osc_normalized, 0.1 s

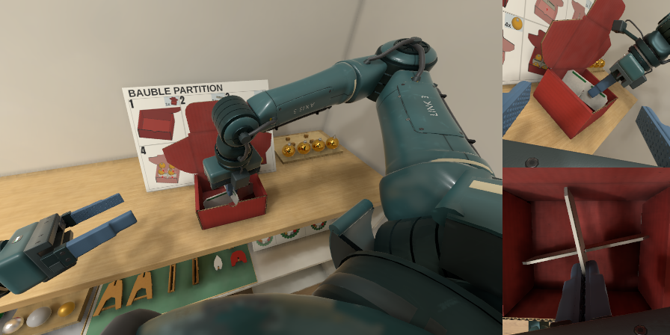R 372 -167 895, 25 -2 -97, -7 -100 1, 2. L 381 47 964, 24 -97 -7, -90 -25 35, 110. Base. Camera 101 -47 1208, 65 -43 -63, -55 -84 0

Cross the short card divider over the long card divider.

[0.000, -0.001, -0.038, 0.000, 0.000, 0.000, 1.00, 0.000, 0.000, 0.000, 0.000, 0.000, 0.000, -1.00, 0.000, 0.000, 0.000]
